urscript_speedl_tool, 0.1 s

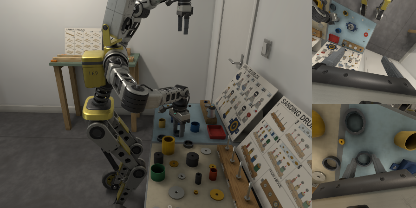R 111 597 941, 0 100 0, -46 0 89, 45. L 139 161 1230, 0 100 0, -15 0 99, 110. Base. Camera 613, 0 43 90, 100 0 0

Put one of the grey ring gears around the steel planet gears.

speedl(in_tool([0.000, 0.000, -0.039, 0.00, 0.00, 0.00]), a=5) # right
rq_move(174) # right
speedl(in_tool([0.000, 0.000, 0.000, 0.00, 0.00, 0.00]), a=5) # left
rq_move(0) # left
set_base([0.000, 0.000, 0.00])
